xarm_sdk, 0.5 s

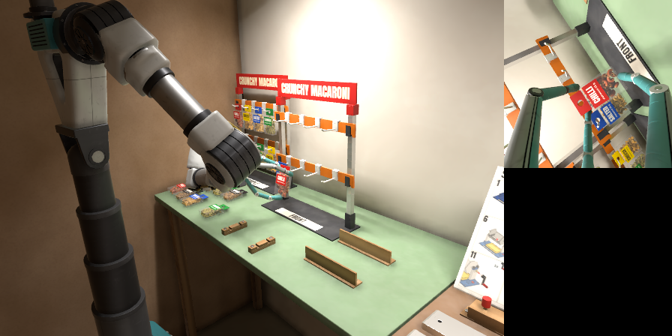R 510 -290 151, 81 -46 -36, 25 83 -50, 69, tips 0 -26 200, 64 37 199, -20 12 198. Base. Camera -374 -1014 572, 67 67 -32, 69 -72 -6
arm.set_servo_cartesian([509.6, -289.7, 150.9, -125.8, 51.8, -149.2])
arm.set_gripper_position(336)
arm.move_thumb(0.0, -26.0, 200.0)
arm.move_index(63.6, 37.1, 199.0)
arm.move_middle(-20.2, 11.7, 198.0)
base.move(0.0, 0.0, 0.0)

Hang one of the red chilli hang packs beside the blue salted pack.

arm.set_servo_cartesian([519.7, -298.2, 146.7, -124.9, 52.1, -151.7])
arm.set_gripper_position(264)
arm.move_thumb(0.0, -23.6, 199.4)
arm.move_index(57.5, 32.8, 200.1)
arm.move_middle(-18.6, 11.3, 197.7)
base.move(0.0, 0.1, 0.0)
